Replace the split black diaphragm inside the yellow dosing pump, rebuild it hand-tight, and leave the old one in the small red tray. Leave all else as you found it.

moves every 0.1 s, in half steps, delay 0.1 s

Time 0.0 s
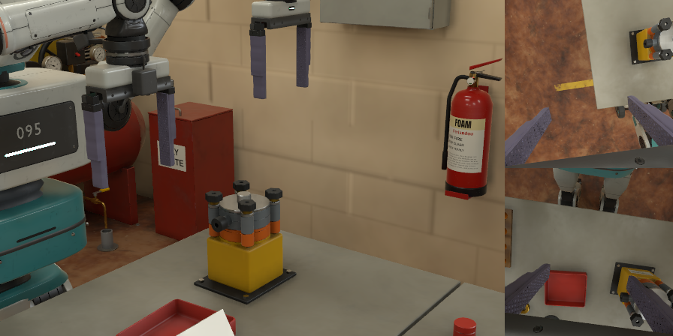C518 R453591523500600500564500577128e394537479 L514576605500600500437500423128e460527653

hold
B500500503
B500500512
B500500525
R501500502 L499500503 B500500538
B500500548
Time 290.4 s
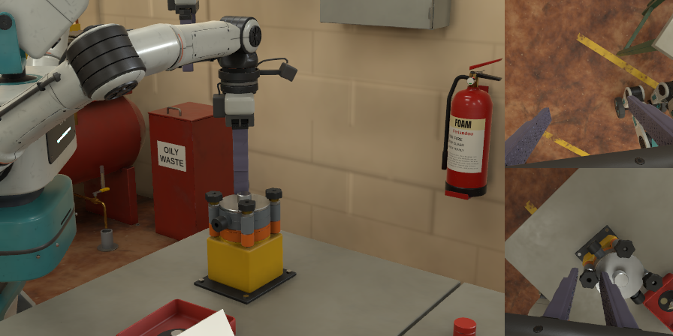C518 R494609555500600500512500401036e451543494 L463576687500600500500500400128e390527689

R500500500500386500500
R500502500500386500500
R500500500500386500500e508518494
R500500500500386500500
R500500500500386500500
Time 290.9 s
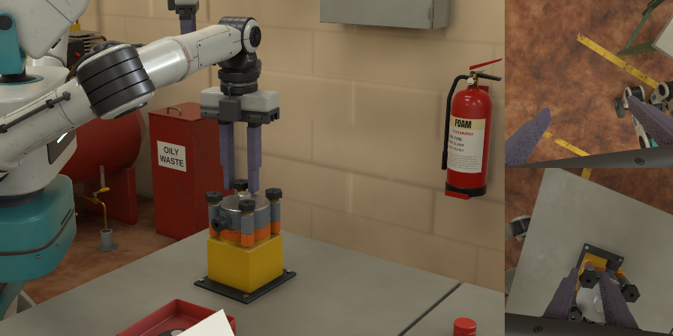C518 R494609555500600500594500465036e454548492 L463576687500600500500500400128e390527689

R500502500500386500500
R500500500500386500500e506514499
R500500500500386500500
R500500500500386500500
R500500500498386501500
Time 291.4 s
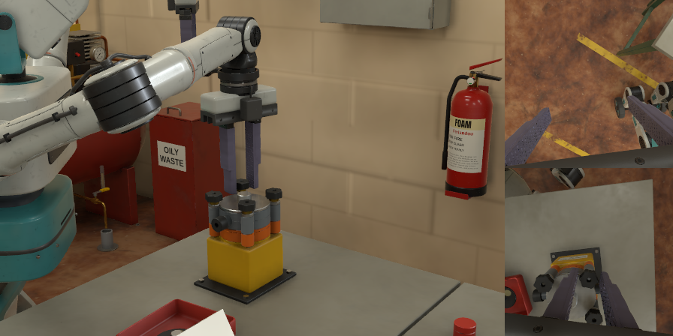C518 R494609555500600500575499566036e456554491 L463576687500600500500500400128e390527689

R500500500498386501500
R498500501500384500500e504512500
R500500500500384500500
R500500500500394500464
R500502500500434500500
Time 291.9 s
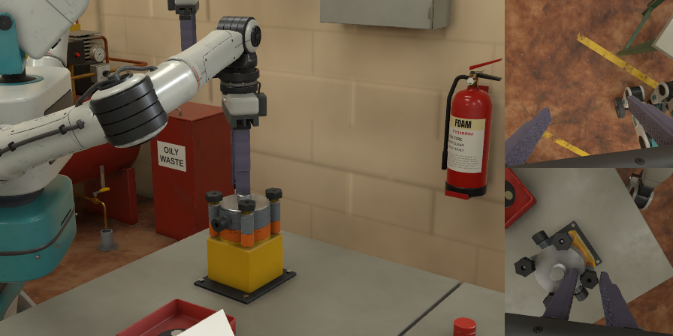C518 R494609555500600500475500597036e458558491 L463576687500600500500500400128e390527689

R500500500
hold
R500500500500500500500
hold
R500500500500508500500
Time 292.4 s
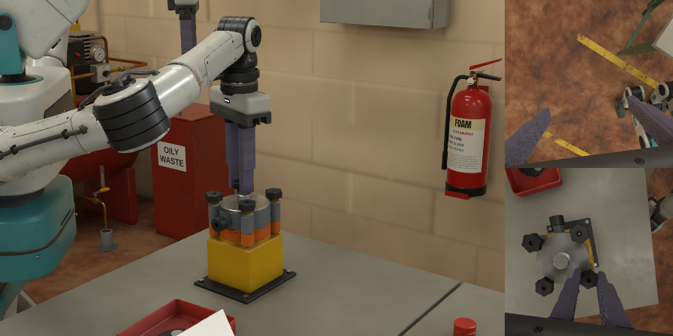C518 R494609555500600500448500585026e459560491 L463576687500600500500500400128e390527689

R500500500500548500500
R500500500500592500500e495486498
R500502500500612500500
R500502500500614500500
R500502500500614500500e491480500
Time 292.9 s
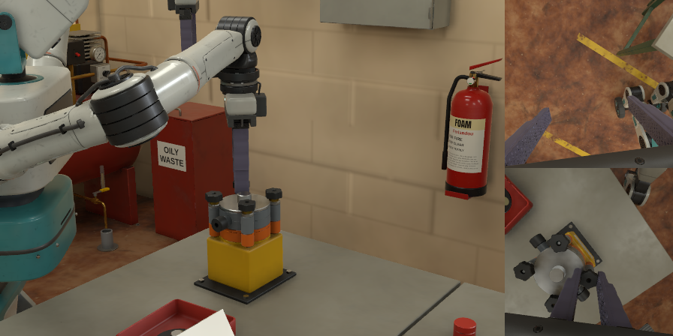C518 R494609555500600500504500600026e458557491 L463576687500600500500500400128e390527689

R500502500500614500500
R500502500500614500500
R500502500500614500500
R500502500500614500500e492480501
R500502500500614500500
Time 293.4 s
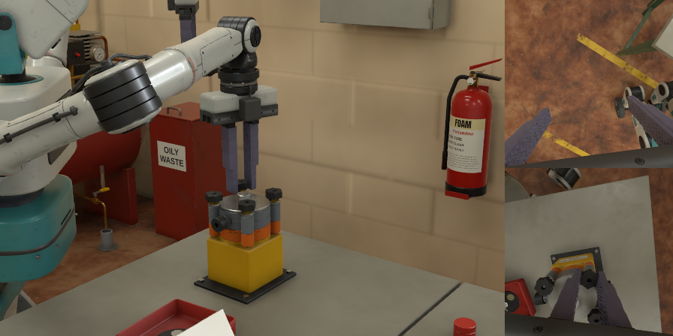C518 R494609556500600500590500543026e456553492 L463576687500600500500500400128e390527689

R500502500500616500500
R500502500500616500500
R500502500500614500500e488476503
R500502500500614500500
R500502500500614500500
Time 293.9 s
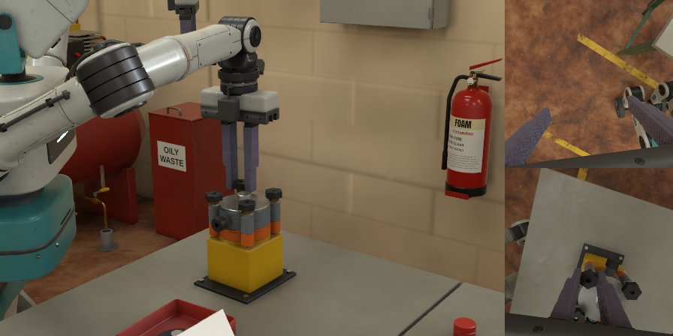C518 R494609556500600500580500440026e453547492 L463576687500600500500500400128e390527689

R500502500500614500500
R500502500500614500500e484474507
R500502500500614500500
R500502500500614500500
R500502500500614500500
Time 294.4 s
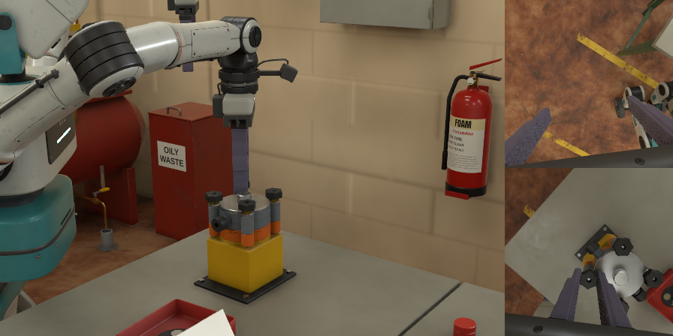C518 R494609555500600500484500401026e450540495 L463576687500600500500500400128e390527689

R500502500500616500500
R500502500500616500500e482472514
R500502500500614500500
R500502500500606500510
R500502500500566500500
